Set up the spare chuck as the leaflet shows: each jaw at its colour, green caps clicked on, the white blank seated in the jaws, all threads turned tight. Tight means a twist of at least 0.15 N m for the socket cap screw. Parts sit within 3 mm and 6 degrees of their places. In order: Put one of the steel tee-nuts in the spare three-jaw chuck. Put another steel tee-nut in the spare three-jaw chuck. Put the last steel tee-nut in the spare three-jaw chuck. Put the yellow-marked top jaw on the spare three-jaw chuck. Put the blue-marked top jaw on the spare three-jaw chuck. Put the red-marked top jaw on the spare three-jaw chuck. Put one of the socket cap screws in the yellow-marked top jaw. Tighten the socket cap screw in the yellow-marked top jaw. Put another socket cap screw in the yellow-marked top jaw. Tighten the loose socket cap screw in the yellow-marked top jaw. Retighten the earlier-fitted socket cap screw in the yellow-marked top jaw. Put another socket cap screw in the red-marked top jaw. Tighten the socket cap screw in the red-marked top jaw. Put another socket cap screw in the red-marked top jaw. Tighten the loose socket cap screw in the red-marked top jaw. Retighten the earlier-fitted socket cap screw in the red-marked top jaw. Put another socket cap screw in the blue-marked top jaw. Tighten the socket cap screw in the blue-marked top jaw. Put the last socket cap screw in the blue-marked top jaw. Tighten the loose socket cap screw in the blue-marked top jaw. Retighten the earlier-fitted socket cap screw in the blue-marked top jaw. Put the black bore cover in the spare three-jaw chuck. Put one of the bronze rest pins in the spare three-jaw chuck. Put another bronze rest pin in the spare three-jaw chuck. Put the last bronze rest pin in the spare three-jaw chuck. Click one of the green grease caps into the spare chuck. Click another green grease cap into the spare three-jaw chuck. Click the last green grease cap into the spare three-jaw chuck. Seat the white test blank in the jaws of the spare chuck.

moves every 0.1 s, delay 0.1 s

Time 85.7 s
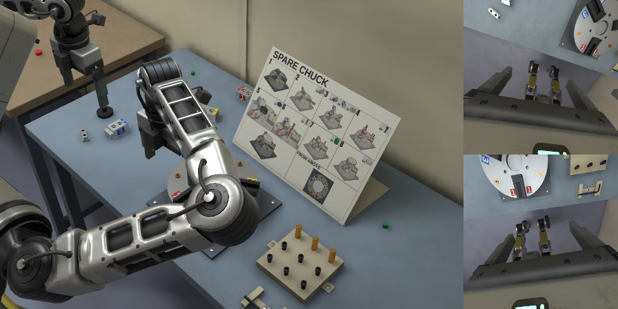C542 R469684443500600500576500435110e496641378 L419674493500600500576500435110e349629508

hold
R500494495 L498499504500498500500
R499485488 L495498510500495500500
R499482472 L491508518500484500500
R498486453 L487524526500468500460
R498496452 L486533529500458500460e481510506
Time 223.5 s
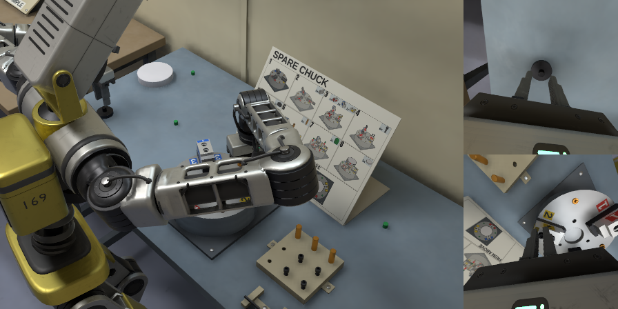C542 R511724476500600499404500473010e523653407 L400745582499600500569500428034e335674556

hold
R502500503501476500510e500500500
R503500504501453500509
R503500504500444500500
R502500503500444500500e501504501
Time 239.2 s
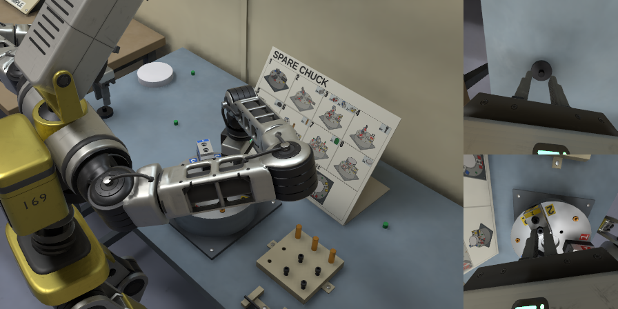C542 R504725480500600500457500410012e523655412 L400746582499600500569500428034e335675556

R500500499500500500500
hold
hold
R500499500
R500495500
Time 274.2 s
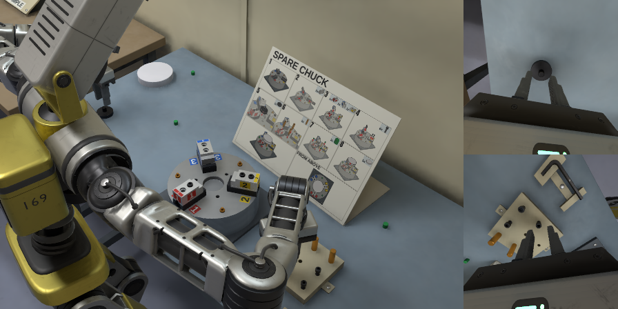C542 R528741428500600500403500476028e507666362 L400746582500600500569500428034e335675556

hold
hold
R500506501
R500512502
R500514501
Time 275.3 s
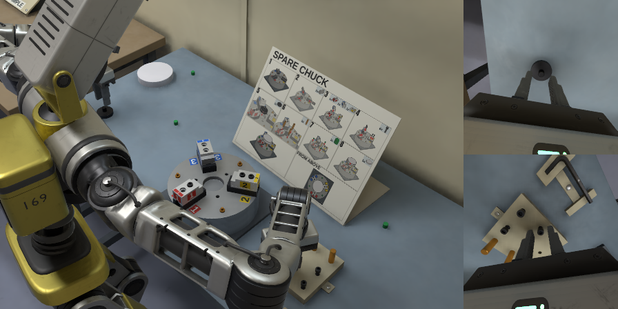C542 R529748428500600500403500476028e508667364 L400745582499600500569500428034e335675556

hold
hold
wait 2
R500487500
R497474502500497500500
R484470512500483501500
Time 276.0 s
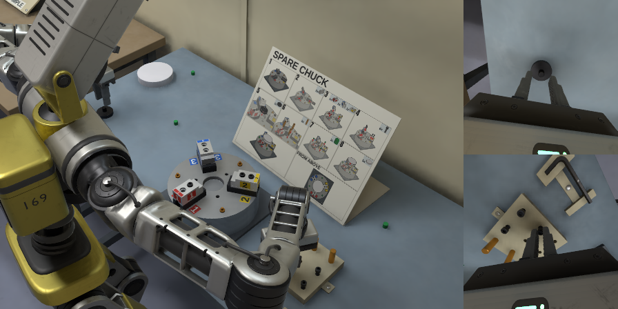C542 R529746428501600500403501476010e508667363 L401746582499600500569500428034e335675556

R471474521500467501500
R467479523500459500500
R470484520500457500500
R474487518500457501500
R477489517499456501500
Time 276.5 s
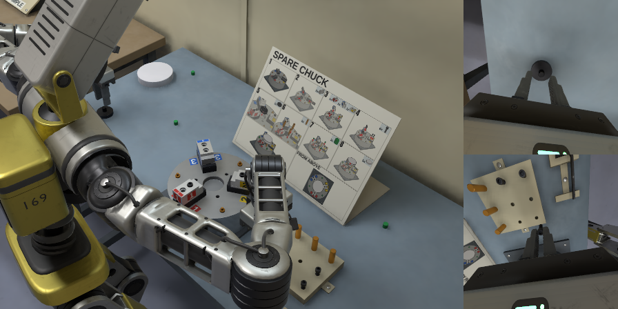C542 R516733437501600500433501426010e510664366 L400746582499600500569500428034e335675556

R477489516499456500500
R478489515500456500500
R479490514500457501500e509491517
R480490514500457501500e508488519
R480490515500456500500e508487521
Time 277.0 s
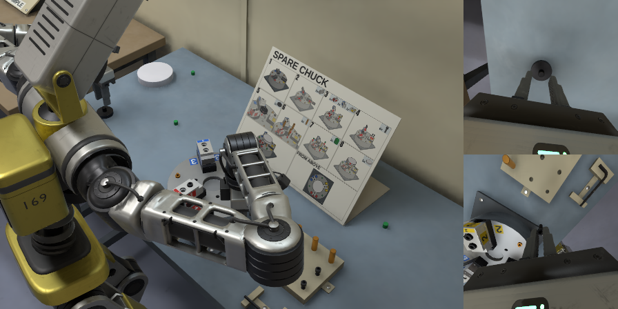C542 R503727446501600500509500400010e515659376 L401745582499600500569500428034e335674556

R480490514500456500500
R480490514500456500500
R479490514500456500500
R478489515500456501500
R478489516499457501500e505487530
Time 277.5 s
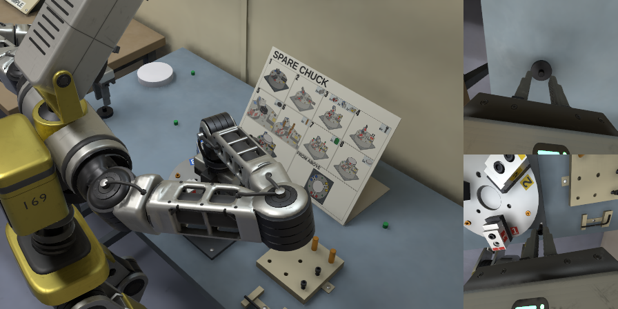C542 R492721453501600500580499440010e520654388 L401745582499600500569501428034e335675556

R477489517500457500500e503486533
R475488518500456500500e503488534
R470487520500456500500e501489541
R468488522500459500500e499490545
R475499518500470501500e499497536
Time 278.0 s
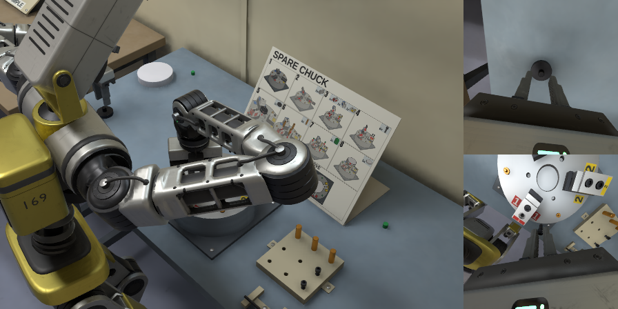C542 R478714463501600500598499519010e521647407 L401745582499600500569501428034e335674556

R484510511500482501500
R493510505500492500500
R498504501500498500500
hold
hold
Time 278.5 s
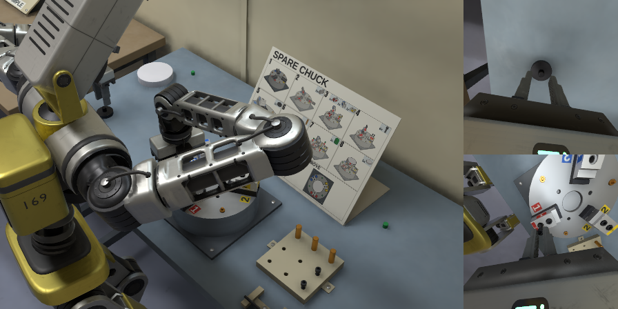C542 R470716468501600500587500549010e521647420 L401746582499600500569500428034e335675556

hold
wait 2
R500502500
R500504499
R500505499
R500505500
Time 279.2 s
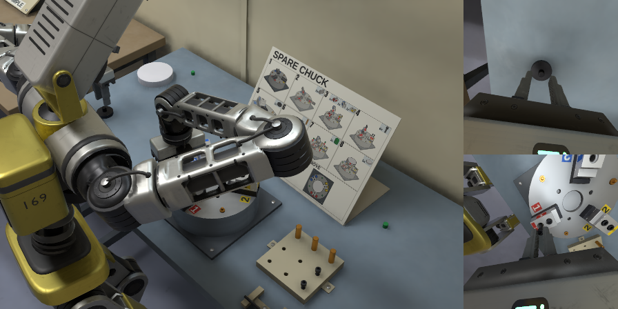C542 R470717468501600500587500549010e521648420 L400746582499600500569500428034e335675556

R500506500
R500506500
R500505500
R500505500
R500506500
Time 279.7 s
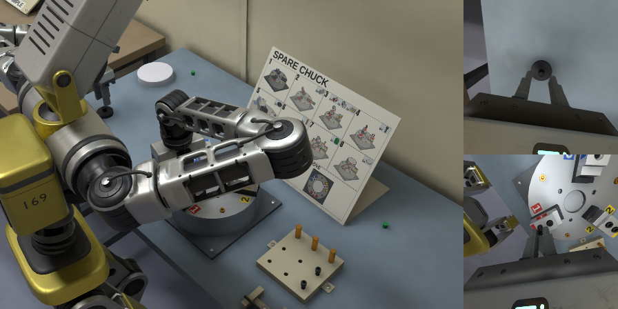C542 R470720468501600500587500549010e522650420 L400745582499600500569500428034e335675556

R500506500
R500505500
R500505500
R500505500
R500504500
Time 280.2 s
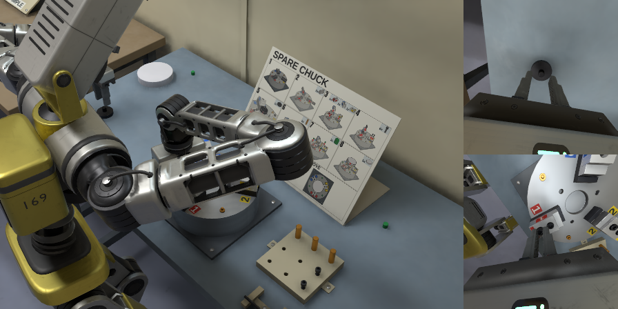C542 R470723468501600500587500549010e522651421 L400745582499600500569500428034e335675556

R500500500500500500500
hold
hold
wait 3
R499500500501504500500
R499500500501524501500
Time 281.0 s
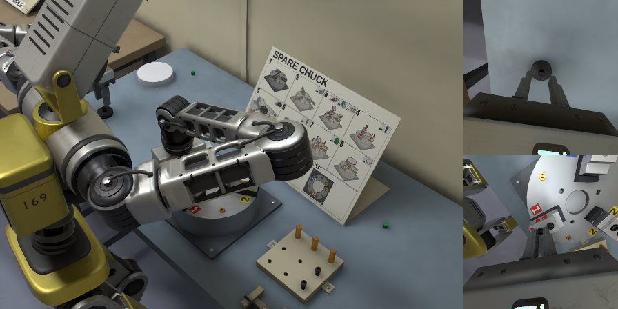C542 R470724468501600500588499548010e522652421 L401745582499600500569500428034e335675556

R499500500501546501500
R499500500501556501500e499495498
R499500500500558501500
R499500500500558501500
R499500500500558501500e498494500
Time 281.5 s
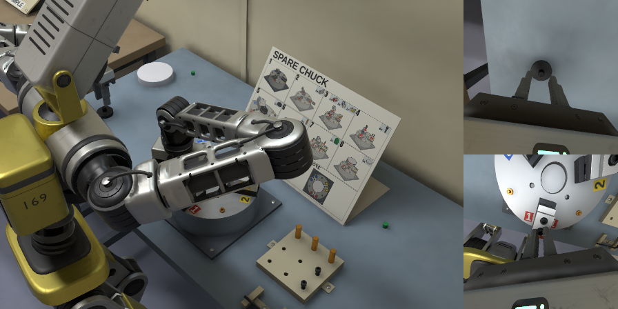C542 R470724468500600500592500462010e522650421 L401746582499600500569500428034e335675556

R500500500500558501500
R500500500500558501500
R500499500500558501500e498494499
R500499500500558500500
R500499500500558500500
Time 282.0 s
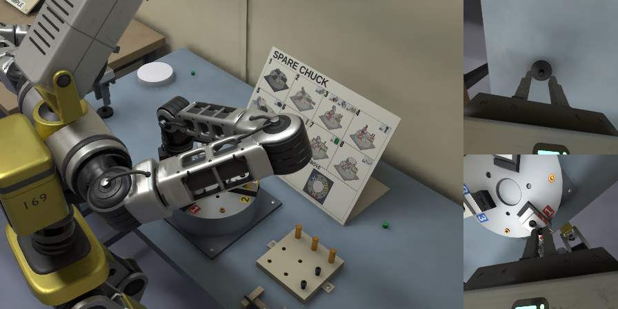C542 R470724468499600501509501400010e521648421 L401745582499600500569500428034e335675556

R500499500500558500500e498493500
R500499499500559500500
R500499499499559500500
R500499499499558501500e496491501
R500499499500558501500
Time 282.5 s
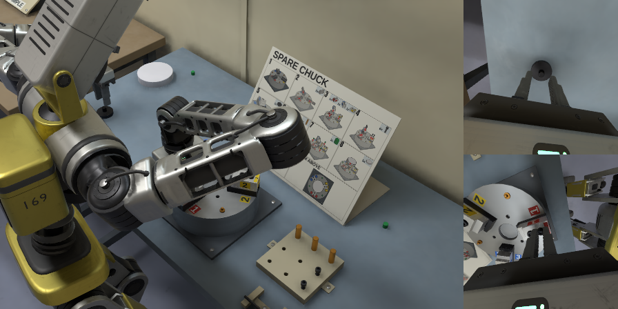C542 R470724468500600500415500447010e520645421 L401746582499600500569500428034e335675556

R500499499500558500500
R499499499499558500500
R499499499499558501500e495490502
R499499499500558501500
R499499499499558500500
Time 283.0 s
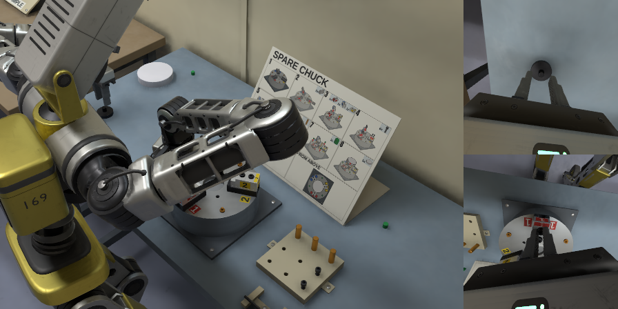C542 R470724468500600501414499551010e518640422 L401745582499600500569500428034e335675556

R499499499499558501500
R499499499500558501500e495491500
R499499499500554500500
R499499499499534500500
hold
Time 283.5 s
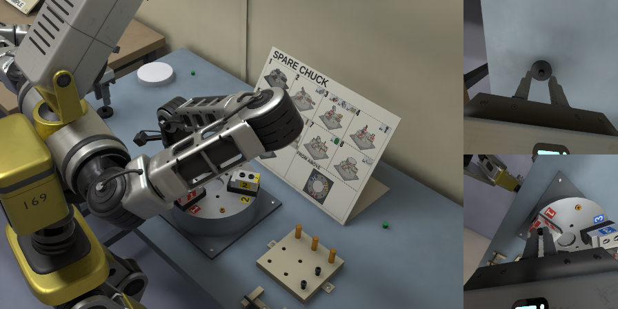C542 R470724468500600501499499600010e516636422 L401746582499600500569500428034e335675556

R499499499500502500500
hold
hold
R500500500500500500500
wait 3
R499499500500475500512
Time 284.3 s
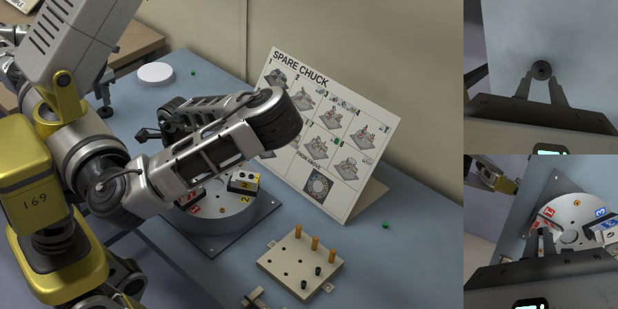C542 R470724468500600501504499600010e515635422 L400745582499600500569500428034e335675556

R499499499500450500500
R499499499500441500500
R500500500500441500500e504507498
R500500501500441500500
R500500500500441500500
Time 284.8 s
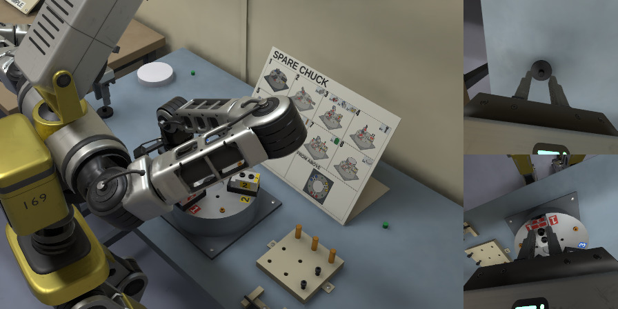C542 R470724468500600501430499572022e517639422 L401745582499600500569500428034e335675556

R500500500500441500500
R500500500500441499500e503505500
R500500501501441499500
R500500500500441500500
R500500499500441500500e502506499
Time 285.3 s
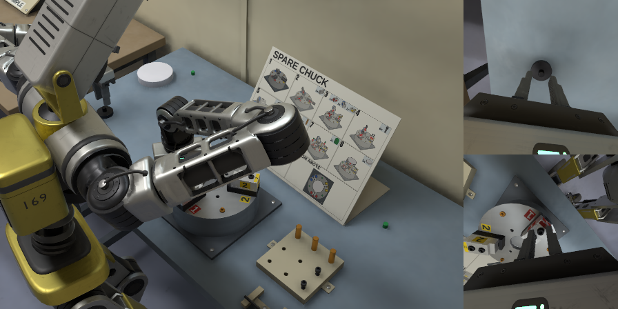C542 R470724468500600501405500470022e519643421 L400746582500600500569500428034e335675556

R500500500500441500500
R500500500500441500500
R500500500500441500500e502506499
R500500500500441500500
R500499500500441500500
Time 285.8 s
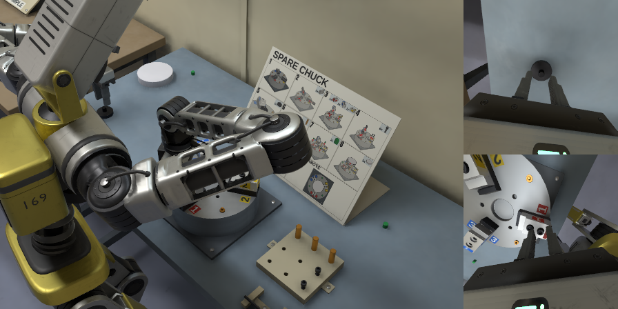C542 R470724468500600500485500401022e521647421 L401746582499600500569500428034e335675556

R500500500501441500500e501504499
R500500500501440500500
R500500500500441499500
R500500500500441499500
R500500500500441500500e501503499
